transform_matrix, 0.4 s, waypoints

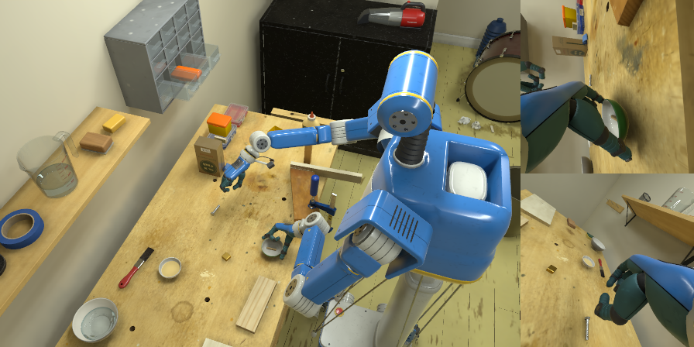R 624 -76 176, 17 26 -95, 52 79 31, 7, tips 17 31 105, 18 63 107, 6 43 74. L 421 20 27, 36 54 -76, -83 56 1, 68, tips 15 10 124, 15 -103 125, 7 -43 74. Base. Camera 147 856 1436, 24 -62 -75, -94 -33 -2
right matrix: -0.834 0.525 0.170 0.624 0.552 0.794 0.257 -0.076 0.000 0.308 -0.951 0.176; gripper: 0.007; thumb: 0.017 0.031 0.105; index: 0.018 0.063 0.107; middle: 0.006 0.043 0.074
left matrix: -0.432 -0.826 0.364 0.421 -0.622 0.564 0.543 0.020 -0.654 0.008 -0.757 0.027; gripper: 0.068; thumb: 0.015 0.010 0.124; index: 0.015 -0.103 0.125; middle: 0.007 -0.043 0.074
base: 0.000 0.000 0.000

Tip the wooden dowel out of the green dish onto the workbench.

right matrix: -0.834 0.525 0.170 0.624 0.552 0.794 0.256 -0.076 -0.001 0.308 -0.952 0.176; gripper: 0.010; thumb: 0.017 0.030 0.106; index: 0.017 0.065 0.107
left gripper: 0.055; thumb: 0.015 0.002 0.124; index: 0.015 -0.094 0.126; middle: 0.006 -0.043 0.074
